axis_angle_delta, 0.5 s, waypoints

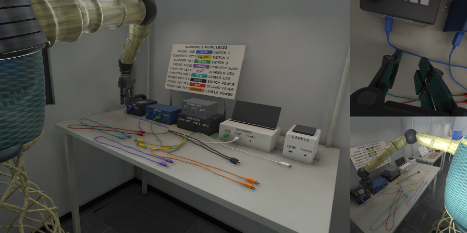R 761 297 889, 1 1 -100, -4 -100 -1, 36. Base. Camera -67 -806 1188, 73 62 -27, 66 -75 4

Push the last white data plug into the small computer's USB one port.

position: 1.2 -19.8 0.0; rotation: -0.03 -0.03 -1.00 18.4
base: 0.0 0.0 0.0
